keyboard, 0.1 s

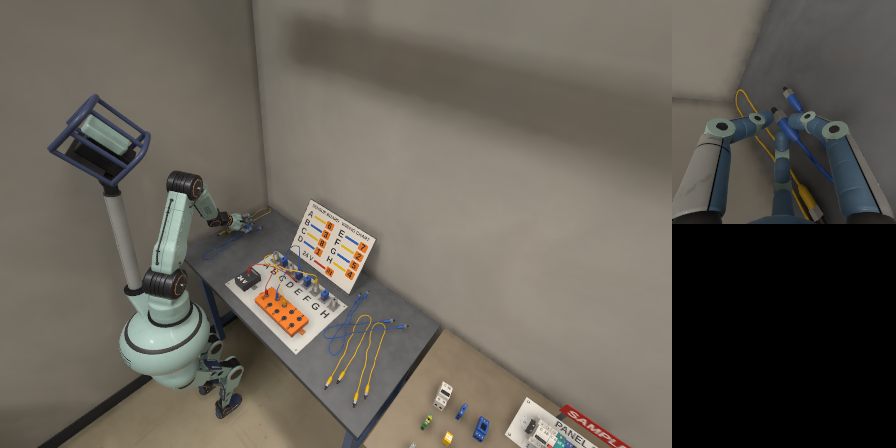R -405 1139 1324, 49 65 59, -43 76 -49, 17, tips 0 -22 147, 13 7 147, -12 4 146. Base. Camera 1191, 5 64 77, 100 -7 0

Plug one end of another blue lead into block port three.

> x15
